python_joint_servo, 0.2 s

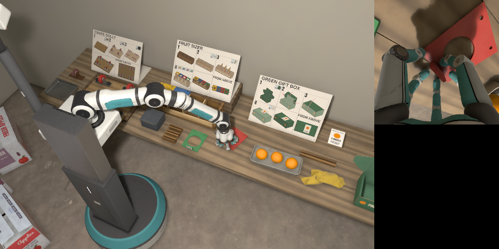R joints 62 78 52 8 44 41, 418 -619 25, 14 -4 -99, -33 -95 0, 66, tips 0 -49 147, 23 -8 147, 22 30 147, -21 30 147, -23 -8 147. Torso joints 824. Base. Camera -664 -1002 1653, 54 32 -78, 43 -90 -7
arm.servo_j([1.081, 1.362, 0.910, 0.144, 0.770, 0.724])
arm.gripper.move(0.066)
arm.move_thumb(0.000, -0.049, 0.147)
arm.move_index(0.023, -0.008, 0.147)
arm.move_middle(0.022, 0.030, 0.147)
arm.move_ring(-0.021, 0.030, 0.147)
arm.move_little(-0.023, -0.008, 0.147)
torso.move(0.824)
base.move(0.000, 0.000, 0.000)

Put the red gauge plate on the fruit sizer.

arm.servo_j([1.081, 1.363, 0.911, 0.144, 0.769, 0.724])
arm.gripper.move(0.064)
arm.move_index(0.019, -0.007, 0.147)
arm.move_middle(0.019, 0.026, 0.147)
arm.move_ring(-0.019, 0.026, 0.147)
arm.move_little(-0.020, -0.007, 0.147)
